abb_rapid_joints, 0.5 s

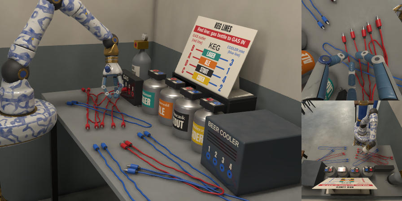R joints -24 27 -20 106 -14 53 -99, 489 -30 888, -4 -35 -93, -40 86 -31, 23, tips 0 -19 147, 17 9 146, -17 10 147. Torso joints 466. Base. Camera -203 -1610 1478, 46 82 -33, 88 -47 6
MoveAbsJ [-23.8,27.2,-20.2,106.4,-14.0,53.3,-98.8], vmax, fine, tool0;
g_MoveTo 22.5;
Set_thumb [0.0,-19.0,147.0];
Set_index [17.1,9.3,146.4];
Set_middle [-16.5,9.8,146.5];
Set_torso [466.3];
Set_base [0.0,0.0,0.0];

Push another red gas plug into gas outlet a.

MoveAbsJ [-20.7,31.3,-23.2,108.2,-12.9,50.7,-92.2], vmax, fine, tool0;
g_MoveTo 22.6;
Set_index [16.6,9.6,146.5];
Set_middle [-16.6,9.6,146.8];
Set_base [0.0,-0.1,0.0];
